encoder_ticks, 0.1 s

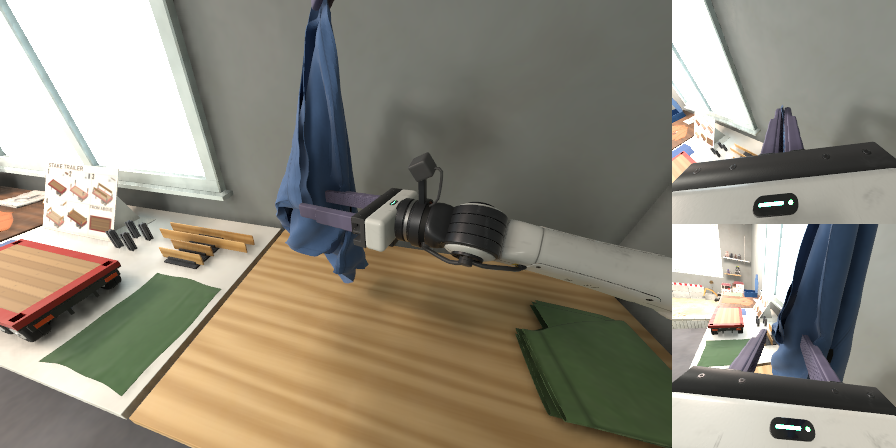R joints 87 34 -85 108 -134 16 44, 534 114 1162, 45 88 -14, 89 -45 0, 64. L joints 144 5 -104 69 -116 94 78, 599 114 1465, 86 47 -21, 48 -88 -1, 4. Torso joints 366. Base. Head 10 32. Camera 158 16 1357, 83 15 -53, 17 -98 0
3040,2432,1080,3280,519,2233,2546,64,3686,2102,864,2834,732,3122,2933,4,366,0,0,2048,2162,2412

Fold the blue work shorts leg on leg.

3039,2432,1081,3281,518,2234,2547,64,3687,2102,864,2835,731,3122,2934,0,366,0,0,2048,2162,2412
